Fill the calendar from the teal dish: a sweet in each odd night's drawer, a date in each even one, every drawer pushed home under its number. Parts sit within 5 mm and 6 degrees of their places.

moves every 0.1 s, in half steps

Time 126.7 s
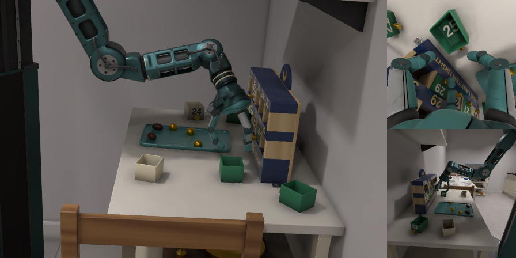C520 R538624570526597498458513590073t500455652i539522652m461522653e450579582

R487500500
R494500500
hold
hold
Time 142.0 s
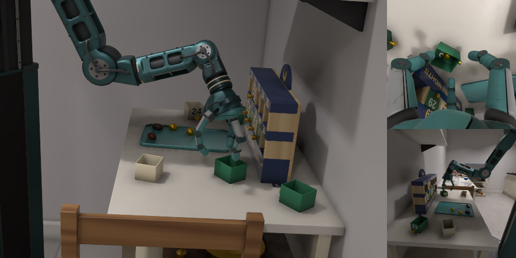C520 R528625558510599500447505585076t500454653i540523652m460523653e448581576

R499500521499574489500t500502500i498499500m503498500
R499500521499574491500i501501500m499500500
R499500521497576490500t500498500
R499500521494574492500m498501500
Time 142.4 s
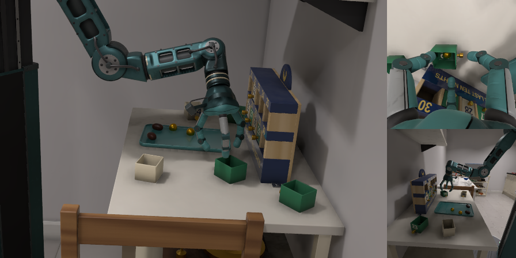C520 R528625562516598492498509600073t500455652i539522652m461522653e452578580

R500500519494568492500t500499500
R501500517496558494500
R501500511497544497500
R499500508498528499500
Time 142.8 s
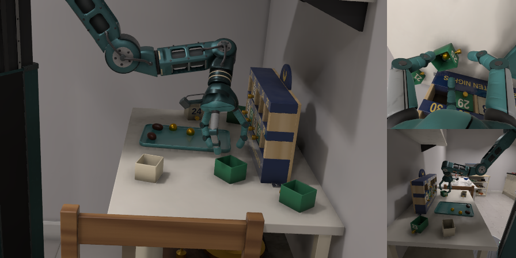C520 R528625565515597483535511593074t500455652i539523652m461523653e460574584

R501500504498516499500
hold
hold
hold
hold
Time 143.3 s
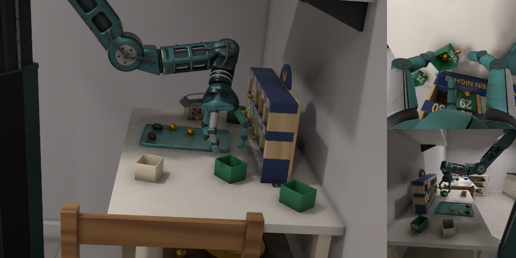C520 R528625565514597481540512591074t500455652i539523652m461523653e461573584

R500518500503500499500
R502536501503498499500
R500544500502498501500
R502538501
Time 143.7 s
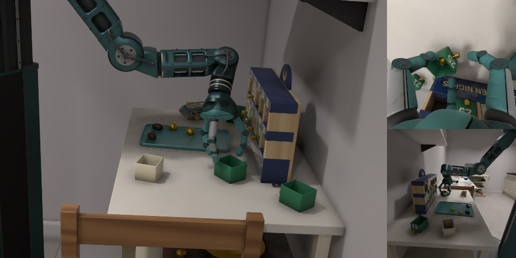C520 R528632565514597483539511592074t500455652i539523652m461523653e461573584

R500526500
R500516500
hold
R500502500
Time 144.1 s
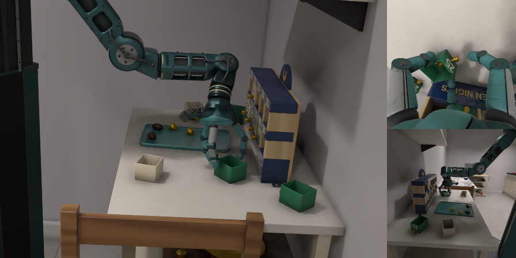C520 R528635565514597483539511592074t500455652i539523652m461523653e462572584

R500500500
hold
Rt500503500i498499500m503499500
Rt500508500i493496500m507496500
Rt500502500i498499500m502499500
Rt500506499i492495499m508495498
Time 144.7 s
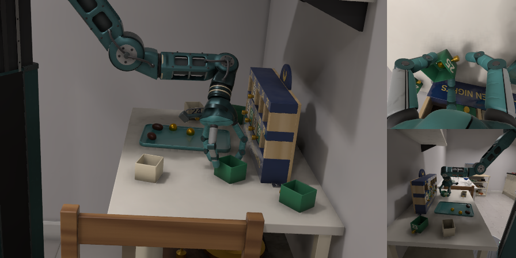C520 R528635565514597483539511592065t500459653i535520652m464521653e462572584

Rt500511498i487492497m514492496
Rt500514496i484491495m517490494
R500498500m516491495
R500486500t500516496i492495498m518489495
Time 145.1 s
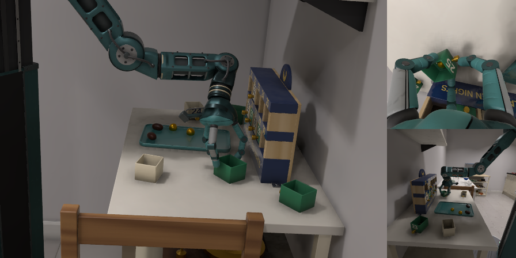C520 R528635565514598483539511592050t500461652i520511648m467519652e462572584

R500470500500496500500
R501452496497478497500i498499500
R503438492496456494500
R501426490494440494500
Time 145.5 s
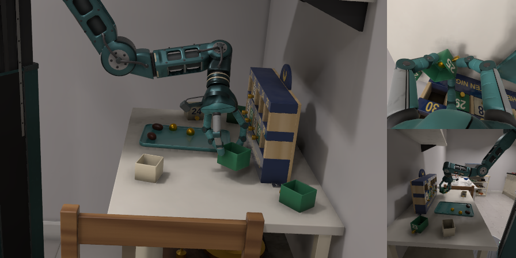C520 R529624565520597485519512597048t500462652i517510647m466520652e457576584

R500420487492434491500
R503420486493434489500
R505424487495434490500t500513496
R508432488495438490500
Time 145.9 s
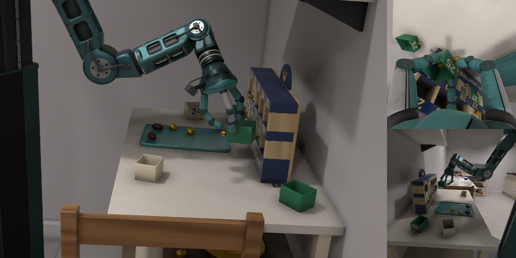C520 R530608562532595493474516595048t500462652i517510647m466519652e447581581

R508442490497446490500
R507458492498460493500
R506474496499474496500
R504488499501486498500t500515496
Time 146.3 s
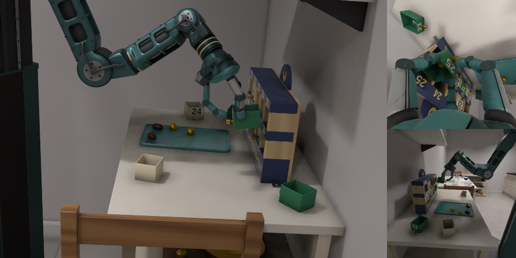C520 R531600561537593501451519585048t500462652i517510647m467519652e444582578

hold
hold
hold
hold
R504502499501500496500
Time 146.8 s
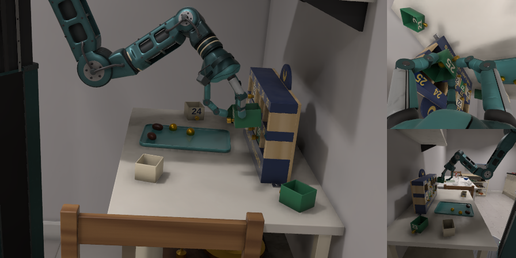C520 R532600561537593501450518585048t500462652i517510647m467519652e444582577

R511504499504498493500
R517504499
R519502500
R516504501
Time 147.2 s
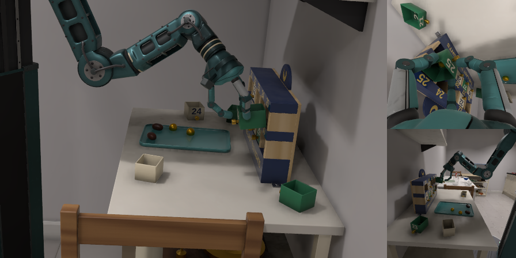C520 R535601561540592504450518585048t500462652i517510647m467519652e445582577

R510508501
R510504501499500502500
R515496501499500504500
R523490499498500512500
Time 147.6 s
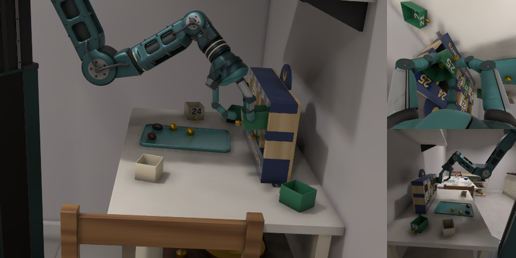C520 R538601562538593503450518585048t500462652i517510647m466519652e447581577

R529486501500500519500
R534486501500500519500
R531492502500500513500
R518496502
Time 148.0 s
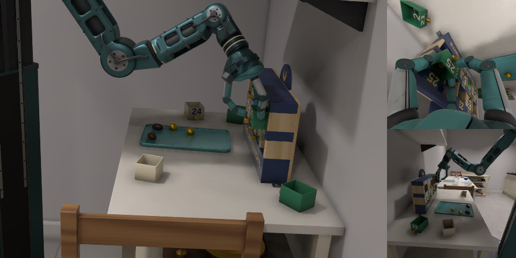C520 R544599562527596503448512585048t500462652i517510647m466519652e459575577

hold
R498498499
hold
hold
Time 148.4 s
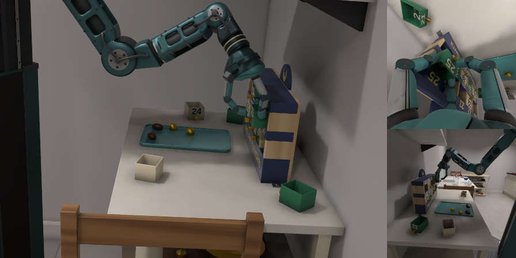C520 R544599562527596503448512585048t500462652i517510647m466519652e459574577

hold
Rt500507499m510495498
Rt500501500m501500500
Rt500499500i501501500m499500500
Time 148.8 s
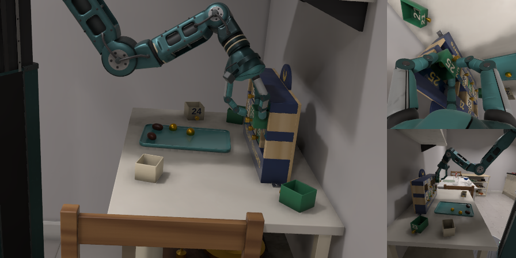C520 R544599562527596503448512585049t500460653i517510647m465520653e459574577

Rt500499499i502501500m499501499
Rt500498499i503501500m499501499
Rt500498500i503502501m498501500
Rt500493500i513507503m494503500
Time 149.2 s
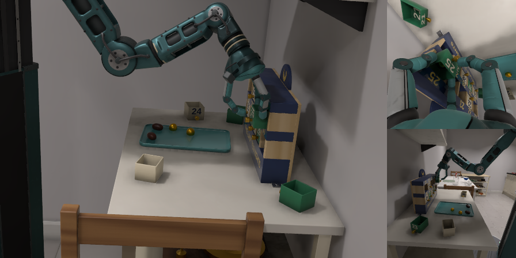C520 R544599562527596503448512585055t500458652i520512648m463521652e459574577

Ri517510504m495503501
R500500500t500498500i515509503m498501500
Ri510506502
R483500501m501499500
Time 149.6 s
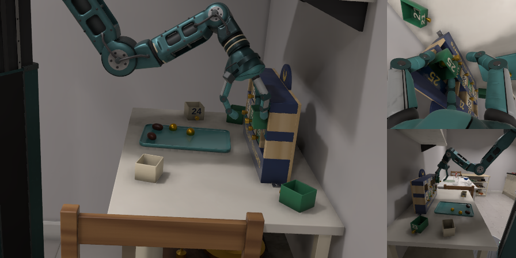C520 R544599562527596503448512585073t500454652i537522652m460523653e459574577

R452500498
R432512488499506502500
R434534469497518503500
R457542458497520503500
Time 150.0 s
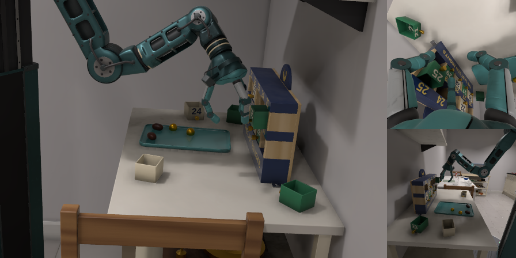C520 R531603558526596500455513588074t500454652i539522652m461523653e451579577

R486532455
R509514467499504502500
R520506486
R528500497
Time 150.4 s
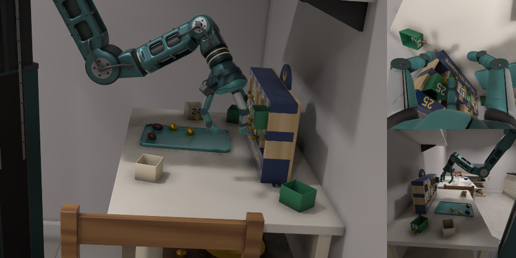C520 R533607552525597499457512590074t500454652i539522652m461523653e450580575

R539496503
R541496503
R534498501
R519500500
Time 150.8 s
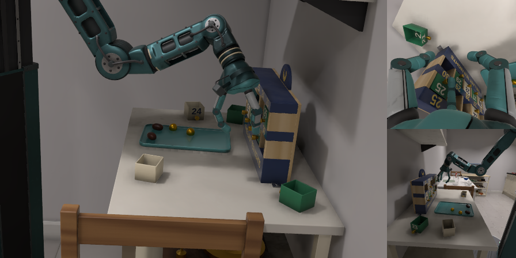C520 R540606553525597499457512590074t500454652i539522652m461523653e456576575

R508500501
R496500501
R485500499
R482500498
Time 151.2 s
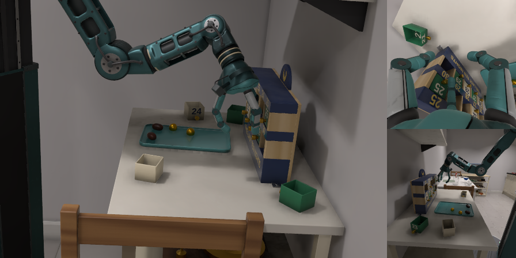C520 R539606553525597499457513590074t500454652i539522652m461523653e456576575

R485500499
R490500499
hold
hold
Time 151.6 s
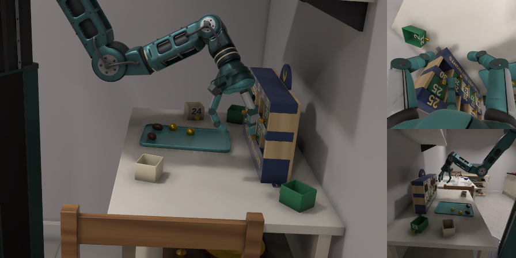C520 R537606553525597499457513590074t500454652i539522652m461523653e454577575

hold
R473508497499508502500
R445516494500518506500
R415524490501528511500
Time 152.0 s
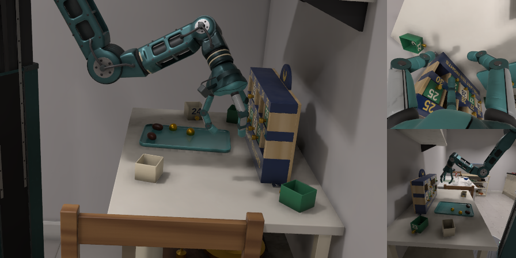C520 R530608552523597497465512593074t500454652i539522652m461523653e451579575

R397528486502536513500
R383532484504540514500
R381534483506540515500
R381536483507540517500
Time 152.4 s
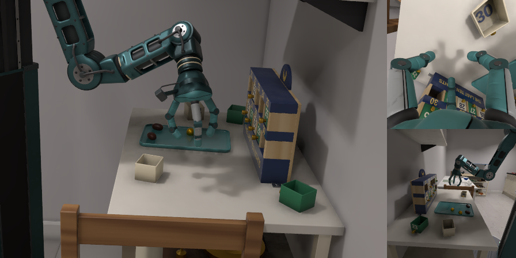C520 R506615549512599495490506599074t500454652i539522652m461523653e439584576

R383536484507540517500
R393536485508538515500
R407534487507534511500
R434528490506526508500
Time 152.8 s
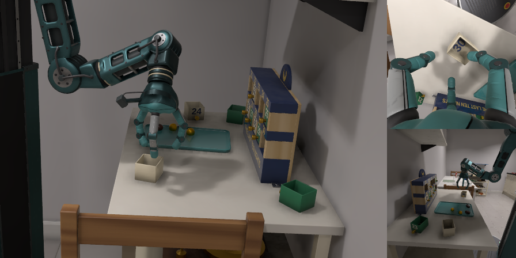C520 R485622546503600498516501599074t500454652i539522652m461523653e427587576

R458522494504518508500
R478514497503510505500
hold
R498500499
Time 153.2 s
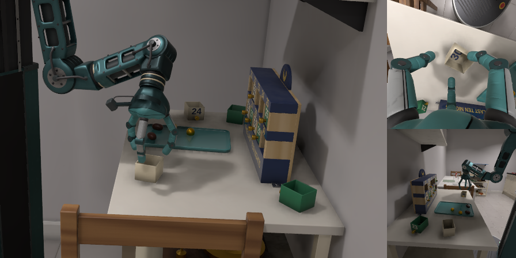C520 R481624545500600499522500598074t500454652i539522652m461523653e423588576

hold
hold
R497520501500502500500
R497538503502504501500
R496544505
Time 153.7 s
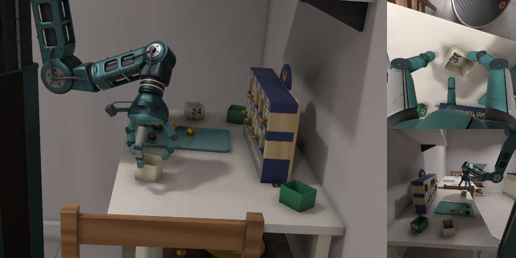C520 R480629546500600500523500597074t500454652i539522652m461523653e422588576

R499536502
R500526500
R500516500
R500508500
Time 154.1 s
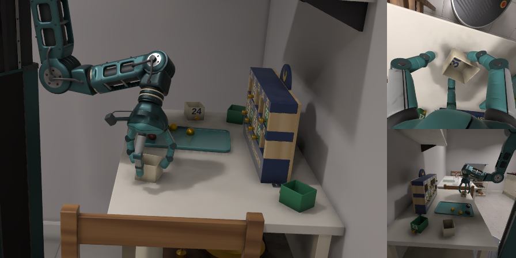C520 R480634546500600500523500597074t500454652i539522652m461523653e421588577

hold
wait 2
Rt500505500i496498500m505497500
Rt500511500
Ri496498500m505497500
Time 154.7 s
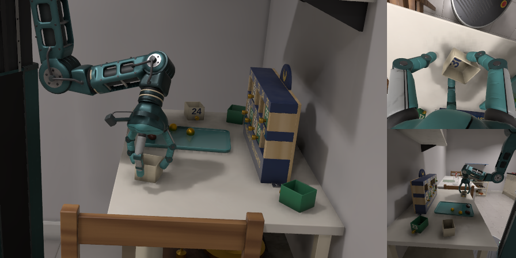C520 R480634546500600500523500597066t500459652i536521652m464521653e421588577

Rt500504500i496498500m505497499
Ri498499500m503498499
Rt500503499i492496498m508495498
Rt500509498i486492496m514492496
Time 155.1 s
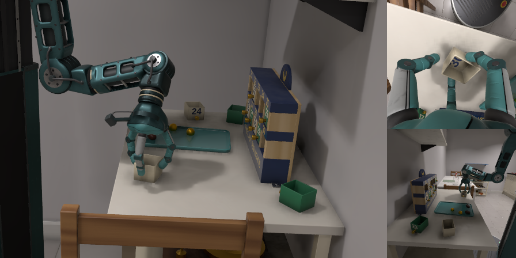C520 R480634546500600500523500597060t500464652i535520653m466520652e421588577

Rt500511496i482490494m517490494
Rt500508497
hold
R500492500t500501500
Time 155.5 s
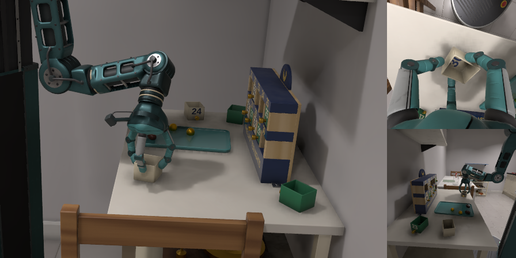C520 R480634546500600500523500597051t500475648i534520652m467519652e421588577

R500478500m516491495
R510472508500488500500t500499500i484491495
R532478519500466500500t500498501i485491496m514492496
R550486532500448500500t500498501i486492496
